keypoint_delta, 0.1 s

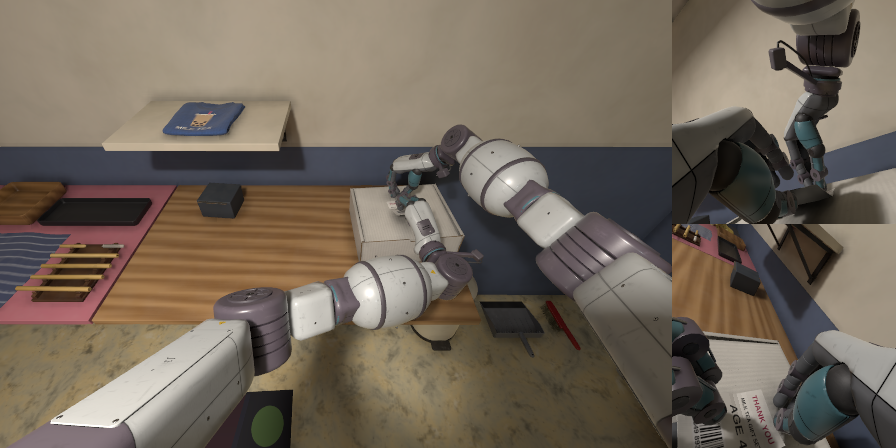R 204 598 786, -10 99 6, -81 -12 57, 2, tips 20 48 153, 30 70 155, 6 70 155. L 210 578 672, -13 52 85, 34 82 -45, 15, tips 21 -40 153, 30 -76 155, 6 -75 155. Base. Head 0 43. Camera 1504, 0 68 73, 100 0 0

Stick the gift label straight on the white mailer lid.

R501504500504501496495499502t503494501i500499499m500501500 L498500500499497501502504497t500500500i500500500m500501499 B500500500 E499500
